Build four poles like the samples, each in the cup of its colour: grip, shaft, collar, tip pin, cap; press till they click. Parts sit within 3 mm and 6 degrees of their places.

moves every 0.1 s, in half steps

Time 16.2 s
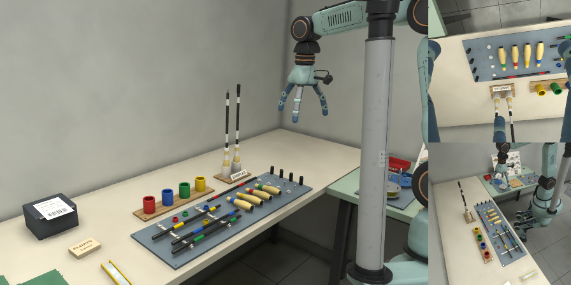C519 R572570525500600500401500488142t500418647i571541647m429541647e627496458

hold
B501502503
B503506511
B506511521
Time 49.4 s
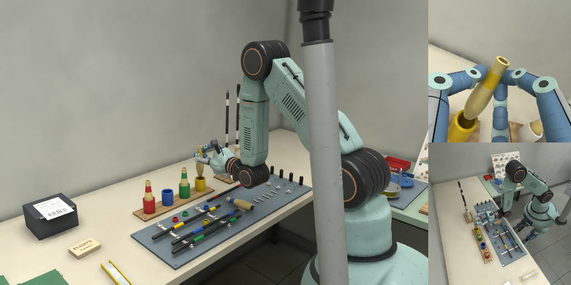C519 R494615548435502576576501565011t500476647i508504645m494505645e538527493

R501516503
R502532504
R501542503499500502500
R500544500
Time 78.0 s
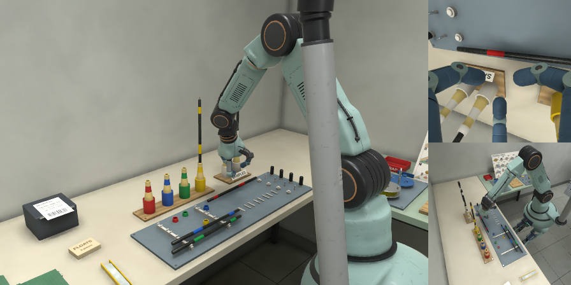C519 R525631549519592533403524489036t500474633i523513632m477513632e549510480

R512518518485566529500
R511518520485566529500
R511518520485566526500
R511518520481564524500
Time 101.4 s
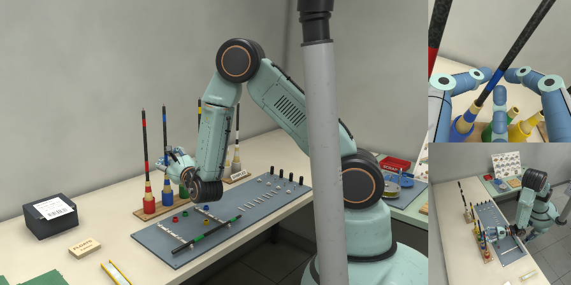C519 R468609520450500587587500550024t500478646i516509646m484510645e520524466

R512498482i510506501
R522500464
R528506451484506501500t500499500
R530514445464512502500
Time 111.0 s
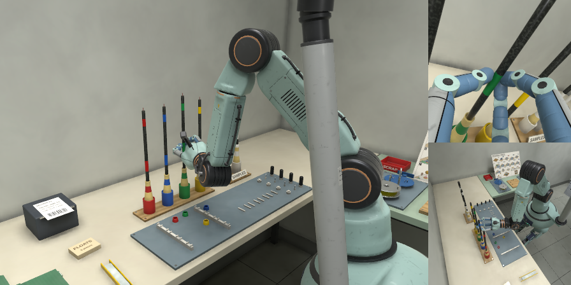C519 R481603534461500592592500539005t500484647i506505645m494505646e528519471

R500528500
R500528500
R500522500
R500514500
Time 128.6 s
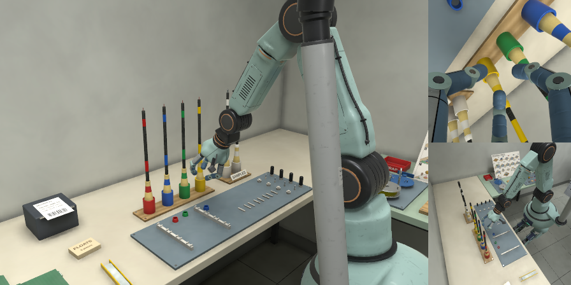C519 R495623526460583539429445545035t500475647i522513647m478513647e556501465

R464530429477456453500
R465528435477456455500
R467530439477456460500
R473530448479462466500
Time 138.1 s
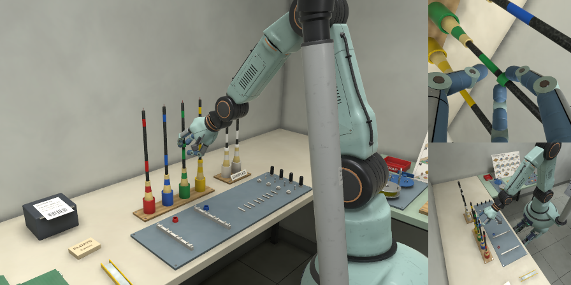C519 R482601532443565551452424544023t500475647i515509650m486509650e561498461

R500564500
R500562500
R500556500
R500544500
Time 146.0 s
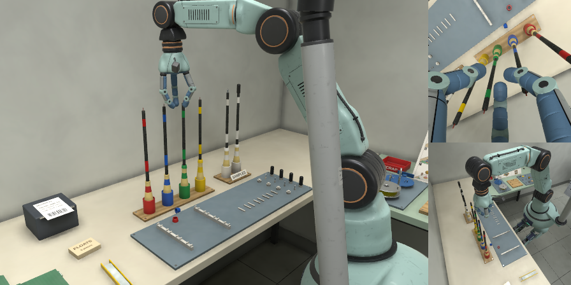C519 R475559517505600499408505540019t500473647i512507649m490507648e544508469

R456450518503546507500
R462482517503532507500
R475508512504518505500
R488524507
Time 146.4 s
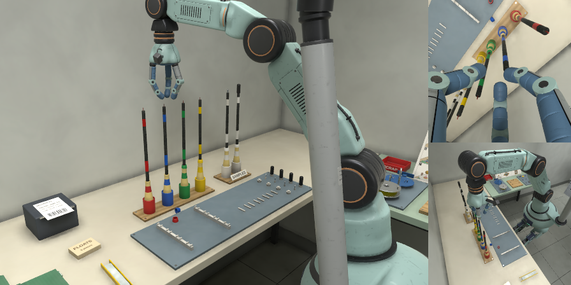C519 R468556520501600500418500558019t500473647i512507649m490507648e537513472

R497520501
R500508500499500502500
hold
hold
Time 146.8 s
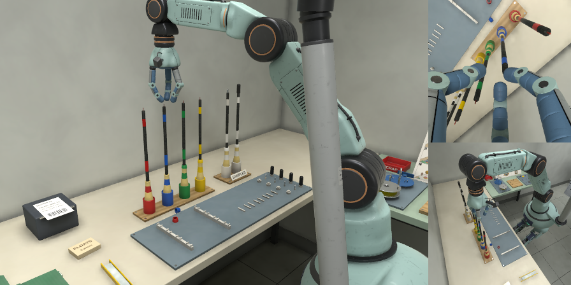C519 R468558520500600500418500558019t500473647i512507649m490507648e538513472

R512508489498504496500
R527520478497510493500
R532542471499512494500
R530568470499512497500
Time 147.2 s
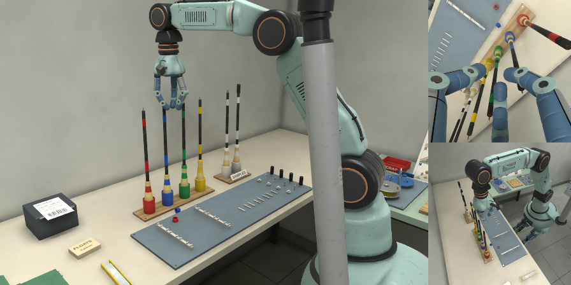C519 R473565515504600499423504563019t500473647i512507649m490507648e542509469

R526592472501510498500
R522608474503510502500
R519616476504510505500
R517618478504508505500
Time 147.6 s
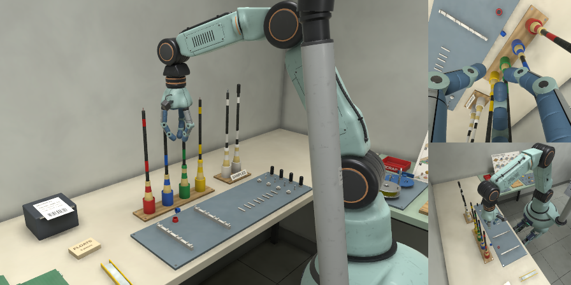C519 R478589510502600501428501569019t500473647i512507649m490507648e548504465

R514620480502508504500
R512618482502508504500
R511620483502508504500
R510620485502508504500
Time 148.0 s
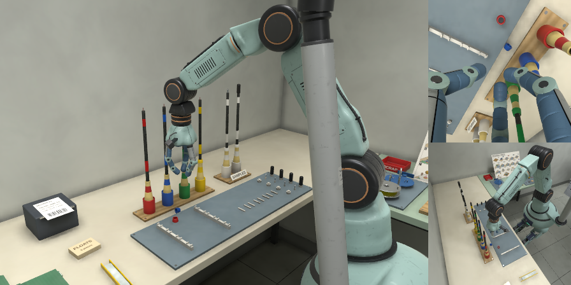C519 R480615506499600503432498573019t500473647i512507649m490507648e545506467

R509610487502508504500
R509596487502508504500
R508576488501506503500
R505554493501504503500
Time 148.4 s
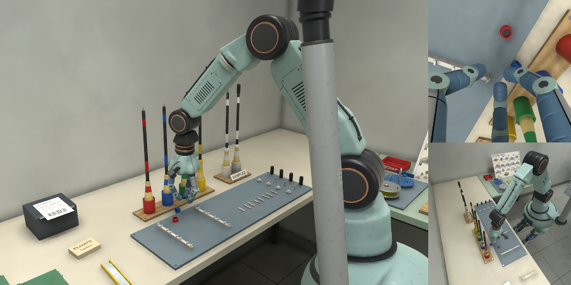C519 R482635503498600504436496577019t500473647i512507649m490507648e539511470

R502528497
R501510498
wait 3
Rt500499500
Rt500487503i513507504m487507504
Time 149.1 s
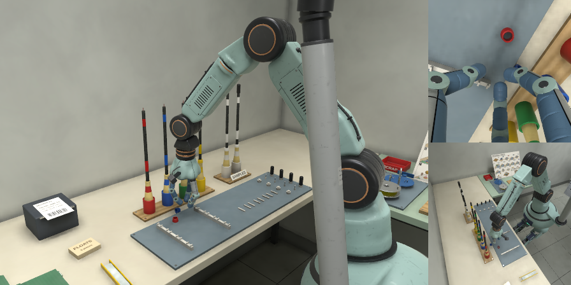C519 R482637503497600504436495577020t500473647i512507649m490507648e537512471

Rt500459502i541524504m458524505
Rt500436491i565537493m434537495
Rt500435480i570540478m429540481
Rt500455478i551529475m447530475
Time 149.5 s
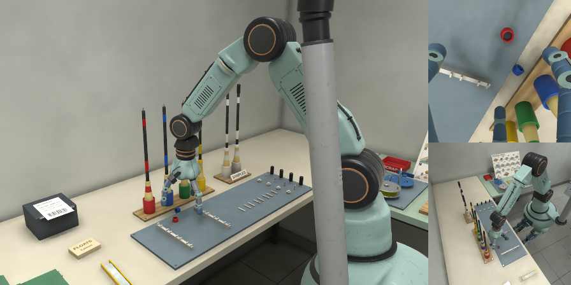C519 R482637503497600504436495577142t500413642i568539648m433539649e537512471

Ri528516480
Rt500490493
Rt500491493
hold
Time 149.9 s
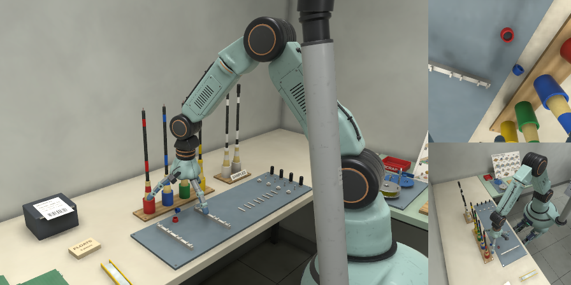C519 R482637503497600504436495577142t500392630i595555629m405555630e537512471

Rt500499497i497498503
Ri494496506m506496506
Ri494496506
Ri494496506m506496506
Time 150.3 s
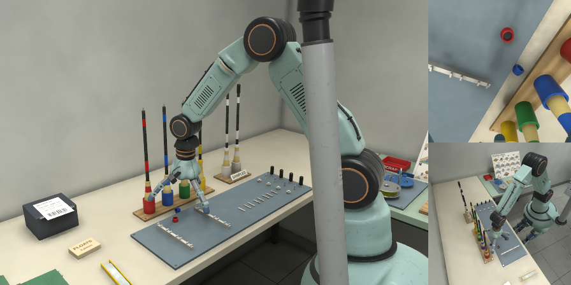C519 R482637503497600504436495577142t500392627i591552633m408553633e537512471

Ri493496505m507496505
Ri493496505m507496505
Ri493496505m507496505
Ri493496505m507496505
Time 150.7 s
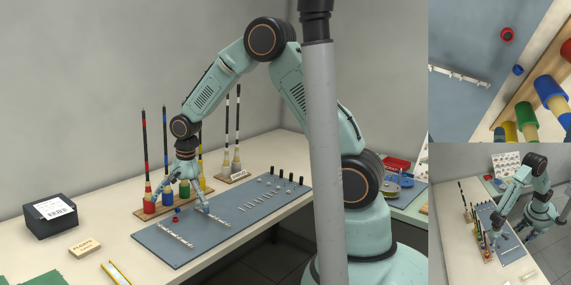C519 R482637503497600504436495577142t500392627i584548639m416549639e537512471

Ri493496504m507496504
Ri493496504m507496504
Ri493496504m507496504
Ri493496504m507496504
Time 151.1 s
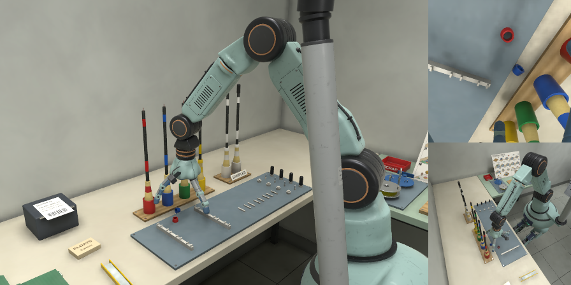C519 R482637503497600504436495577142t500392627i577544643m423544643e537512471

Ri492496504m507496504
Ri497499502m502499502
Ri497499501m501500500
Ri492496503m508496503
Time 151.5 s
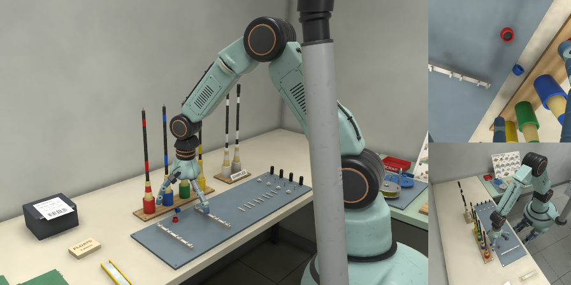C519 R482637503497600504436495577142t500392627i570540647m429541647e537512471

Ri493496503m508496503
Ri493495503m507496503
Ri492495502m507495502
Ri492495502m508495502
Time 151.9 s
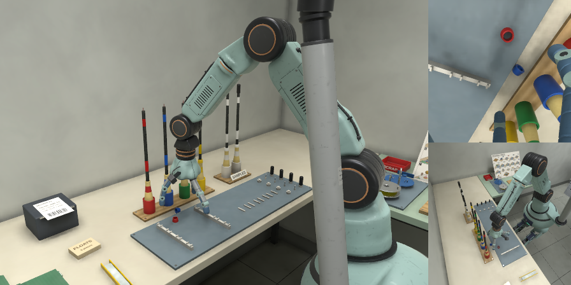C519 R482637503497600504436495577142t500392627i560535650m438536650e537512471

Ri492496502m508495502
Ri492496502m508496502
Ri492496501m508496501
Ri492495501m508496501
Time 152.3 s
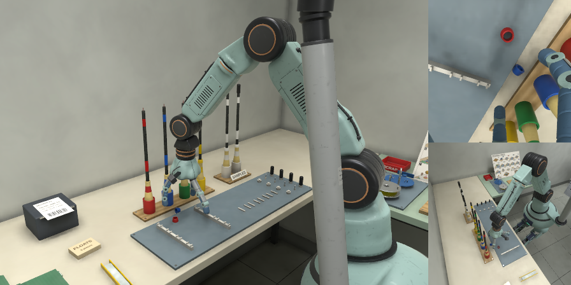C519 R482637503497600504436495577136t500392627i551530652m447531652e537512471

Ri492495501m508495501
Ri492495501m508495501
Ri503502499m497501499
Ri493496500m506497500
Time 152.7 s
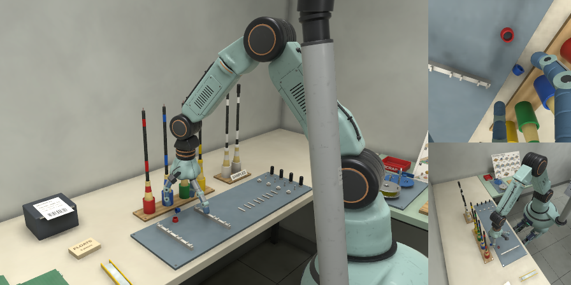C519 R482637503497600504436495577128t500392627i546527653m452527653e537512471

Ri492496500m508496500
Ri492496500m508496500
Ri492495500m508495500
Ri493496499m508495499
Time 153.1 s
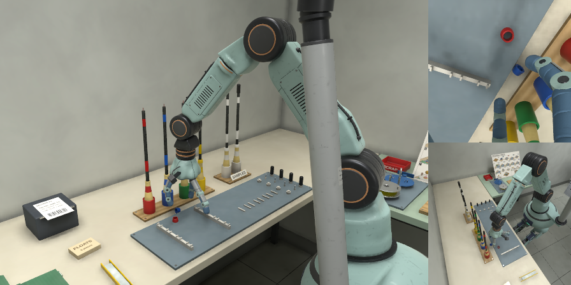C519 R482637503497600504436495577115t500392627i537522653m461523653e537512471

Ri494496499
Ri496497499m506496499
Ri497498499m505497499
Ri497498499
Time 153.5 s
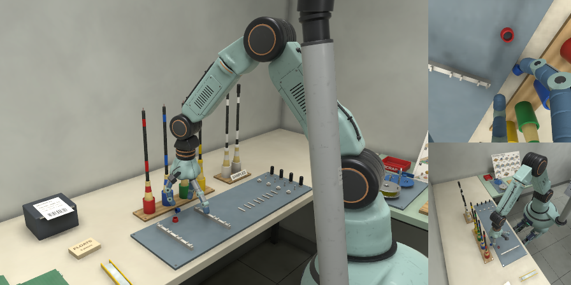C519 R482637503497600504436495577105t500392627i532518651m469518651e537512471

Ri497498499m503498499
Ri497499499m503499499
Ri497499499m502499499
Ri502501499m498501499
Ri498499499m502499499
Ri498498499m503498499
Ri496498499m504498499
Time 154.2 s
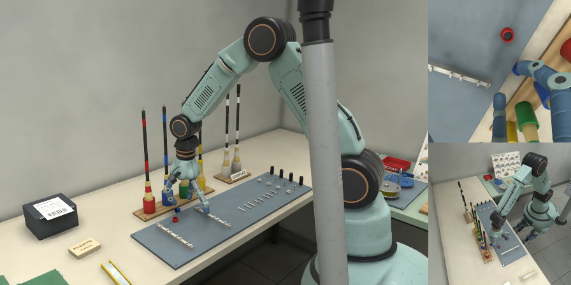C519 R482637503497600504436495577098t500392627i528516649m473516649e537512471

Ri497498499m503498499
Ri498499499m502499499
Ri498499499m502499499
Ri498499499m502499499
Ri498499499m502499499
Ri499499499m501499499
Ri499499499m501499499
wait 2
R487512513500502500500
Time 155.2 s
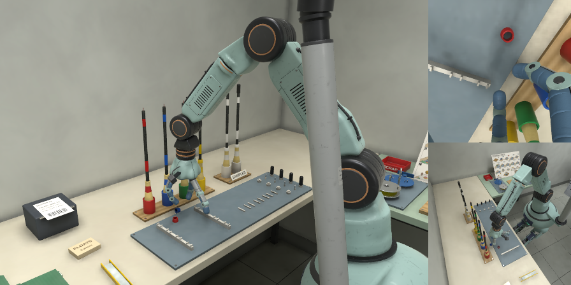C519 R482637503497600504436495577091t500392627i523513647m477513647e537512471

R474524524
R473534525
R478538521500502500500
R488540514
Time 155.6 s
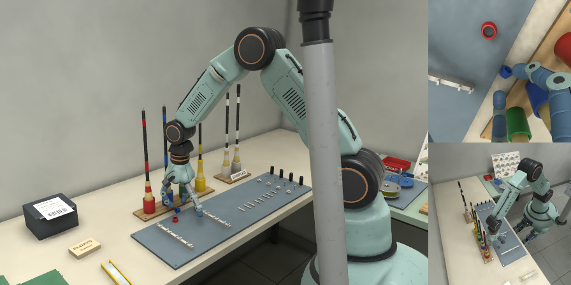C519 R477644508497600504437495578091t500392627i523513647m477513647e531519475

R495536504
R500520500
hold
hold
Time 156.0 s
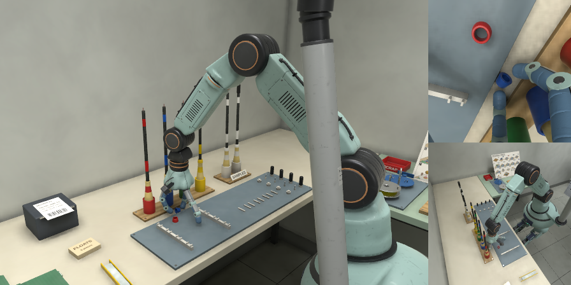C519 R476649509497600504438495578091t500392627i523513647m477513647e529522477

hold
Ri497498501m503498501
hold
hold
Ri497499501m503498501
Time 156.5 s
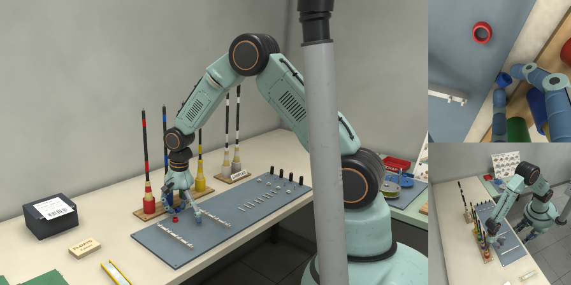C519 R476649509497600504438495578087t500392627i520511648m480511648e529522477

Ri497498500m503498500
Ri496498500m504498500
Ri495498499m505498499
Ri495498499m505498499
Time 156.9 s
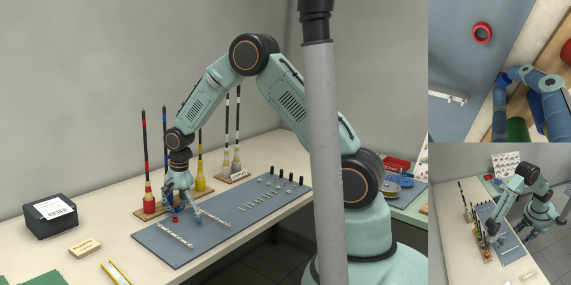C519 R476649509497600504438495578081t500392627i516509648m484509648e529522477

Ri495497499m505497499
Ri495497499m505497499
Ri495497499m505497499
Ri495497498m505497498
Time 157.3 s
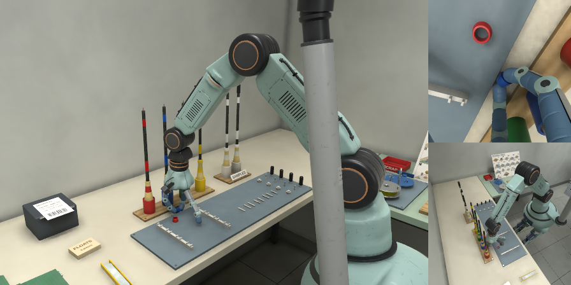C519 R476649509497600504438495578074t500392627i512507647m488506647e529522477

Ri495497498m506497498
Ri494497498m506497498
Ri494498498m506498498
Ri493498497m507498496
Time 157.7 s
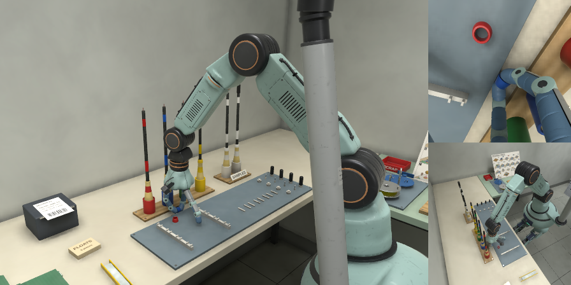C519 R476649509497600504438495578070t500392627i510504647m491504646e529522477

Ri492499496m508499496
Ri491499496m509500496
Rm506500498
Ri493500497
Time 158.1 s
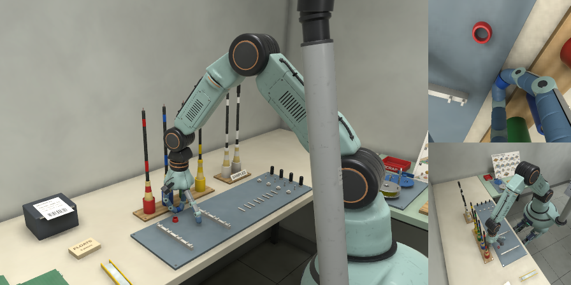C519 R476649509497600504438495578070t500392627i510505647m491504646e529522477

hold
hold
R500480500
R502462497
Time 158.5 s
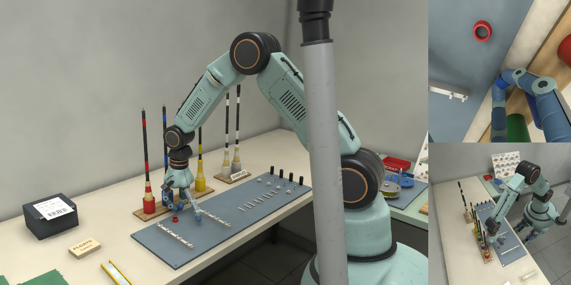C519 R476646509497600504438495578070t500392627i509505647m491504646e530521476

R509460487
R515470474
R525482459
R536490447
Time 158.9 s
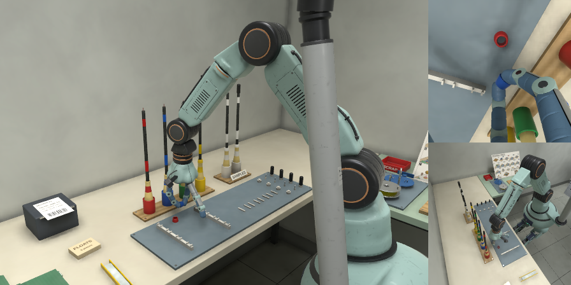C519 R481640502497600504438495578070t500392627i509506647m491504646e535515472

R542494439
R542496439
R534502450
R524508465
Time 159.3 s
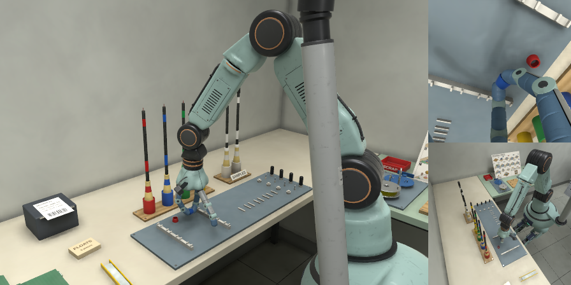C519 R488640491497600504438495578070t500392627i509506647m491504646e540509466

R512520482
R503528495
R501522498
hold
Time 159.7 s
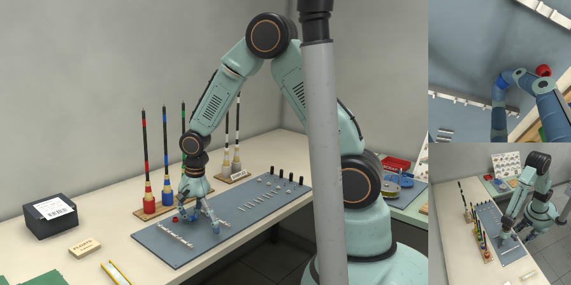C519 R490644488497600504438495578070t500392627i509506647m491504646e538510467

hold
hold
R499506502
R499510502
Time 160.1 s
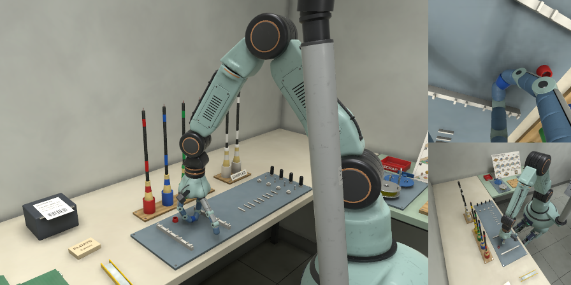C519 R490645488497600504438495578070t500392627i509506647m491504646e538511467

R497512501
R497512501
hold
hold
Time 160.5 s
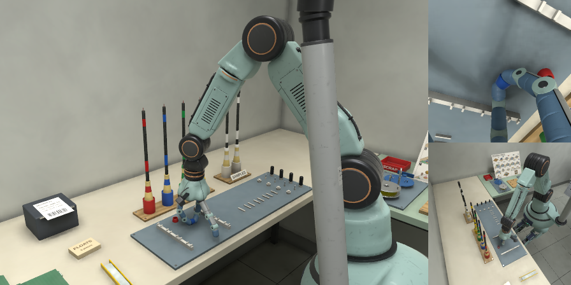C519 R489647489497600504438495578070t500392627i509506647m491504646e536512468

hold
Ri503502500m497502500
hold
hold
Ri503502500m497502500
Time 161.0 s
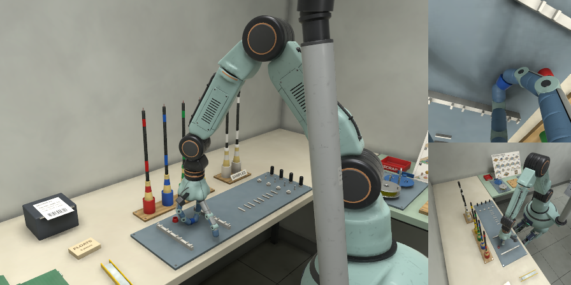C519 R489647489497600504438495578073t500392627i512507647m489505646e536512468

Rt500501500i503502500m497502500
Rt500501500i503502500m497502500
Rt500499500i503501500m497503500
Rt500499500i503501500
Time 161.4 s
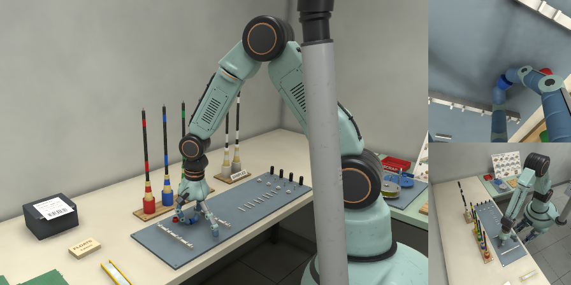C519 R489647489497600504438495578078t500392627i515509647m486507646e536512468

Ri503501500m497502500
Ri503502499m497502499
Ri503502499
Ri503502499m497502500
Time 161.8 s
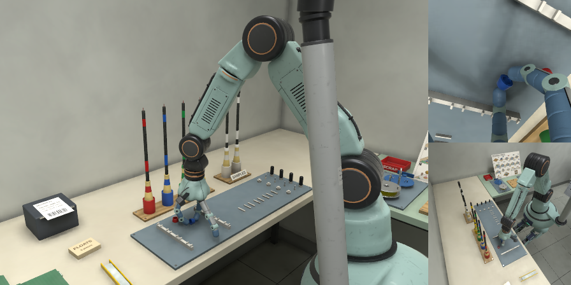C519 R489647489497600504438495578082t500391627i518510646m483509645e536512468

Ri504502500m496503501
R500498500i505503501m495503501
R502486501i505503501m495503501
R503470502i505503501m495503501
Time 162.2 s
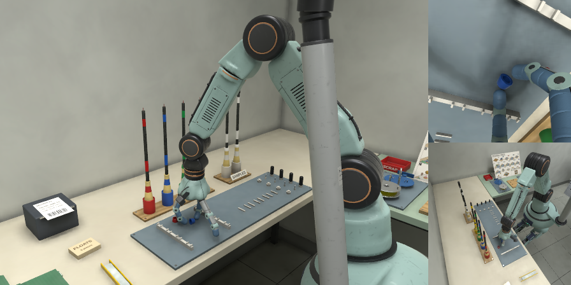C519 R489646489497600504438495578090t500391627i523513646m478512646e537511467

R503458502i505503500m495503500
R502452501i504502500m495503500
R500468500
hold
